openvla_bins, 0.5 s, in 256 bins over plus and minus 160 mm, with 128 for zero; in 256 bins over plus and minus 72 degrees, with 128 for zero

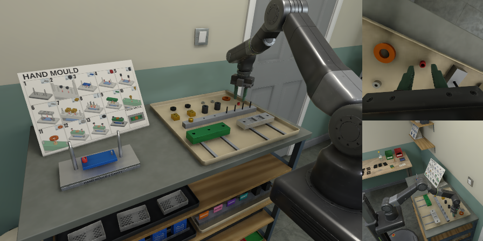R 317 -124 1185, -2 88 48, 84 28 -46, 36. Base. Camera 499, 3 -88 -48

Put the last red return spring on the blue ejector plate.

128 143 136 128 128 128 83 128 128 128
